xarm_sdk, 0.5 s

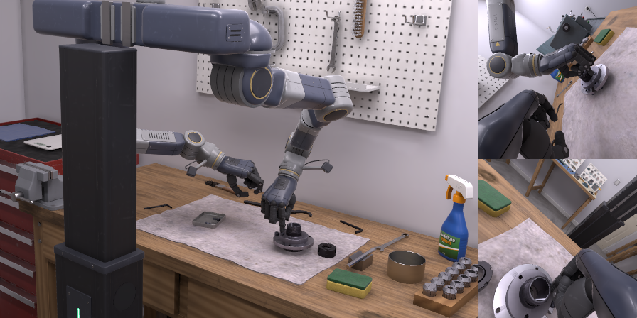R 427 -111 62, 0 -1 -100, -99 -11 0, 0, tips 21 44 80, 18 45 124, 6 43 74, -10 40 66, -22 39 60. L 501 39 102, 40 -32 -86, -15 90 -40, 9, tips 18 -30 106, 18 -64 108, 6 -44 74, -10 -40 66, -21 -39 60. Base. Camera -932 -956 677, 78 57 -26, 60 -80 4
right.set_servo_cartesian([427.5, -111.3, 62.0, 179.9, -0.3, -83.5])
right.set_gripper_position(0)
right.move_thumb(21.5, 43.8, 80.3)
right.move_index(17.7, 45.0, 123.6)
right.move_middle(5.8, 43.3, 74.2)
right.move_ring(-9.9, 40.3, 65.8)
right.move_little(-22.3, 38.9, 59.7)
left.set_servo_cartesian([501.1, 39.2, 101.9, -155.0, 18.3, -162.4])
left.set_gripper_position(76)
left.move_thumb(18.1, -30.1, 106.1)
left.move_index(17.8, -63.7, 107.6)
left.move_middle(6.2, -43.8, 74.4)
left.move_ring(-9.9, -39.9, 65.9)
left.move_little(-21.0, -38.9, 59.7)
base.move(0.0, 0.0, 0.0)

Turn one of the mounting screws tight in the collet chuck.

right.set_servo_cartesian([427.5, -117.8, 53.0, 180.2, -0.4, -133.4])
right.move_thumb(21.5, 43.9, 79.9)
right.move_index(17.0, 49.4, 124.9)
right.move_middle(5.8, 43.3, 74.1)
right.move_ring(-9.8, 39.9, 66.3)
right.move_little(-22.2, 38.6, 60.2)
left.set_servo_cartesian([502.6, 39.5, 101.0, -155.0, 18.2, -162.5])
left.set_gripper_position(75)
left.move_thumb(18.2, -30.9, 106.1)
left.move_index(17.8, -63.5, 107.5)
left.move_middle(6.2, -43.1, 73.7)
left.move_ring(-10.0, -40.2, 65.1)
left.move_little(-20.7, -38.8, 59.8)
